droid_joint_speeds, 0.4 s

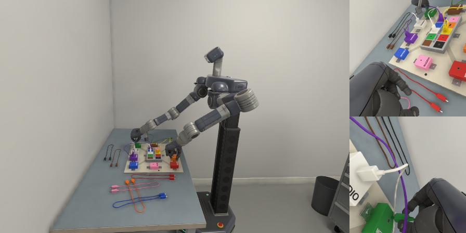R joints -3 49 -64 52 -10 -80 45, 616 -95 868, 4 -59 -80, 100 1 5, 2, tips 15 34 124, 16 58 126, 7 45 63, -10 43 56, -21 42 51. L joints 94 100 -123 101 141 -36 -63, 361 371 964, -8 -12 -99, -82 58 0, 11, tips 15 -28 125, 15 -65 125, 6 -44 74, -10 -40 66, -21 -39 59. Torso joints 652. Base. Camera 499 1340 1485, -13 -95 -27, -99 12 5

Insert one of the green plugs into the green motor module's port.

[0.03, -0.03, -0.01, 0.16, -0.02, -0.12, -0.02, 1.00, 0.000, 0.000, 0.000, 0.000, 0.000, 0.000, 0.000, 0.000, 0.000, 0.000, 0.000, 0.000, 0.000, 0.000, 0.000, 0.00, 0.00, 0.00, 0.00, 0.00, 0.00, 0.00, 0.88, 0.000, 0.000, 0.000, 0.000, 0.000, 0.000, 0.000, 0.000, 0.000, 0.000, 0.000, 0.000, 0.000, 0.000, 0.000, 0.000, 0.000, 0.000, 0.000]
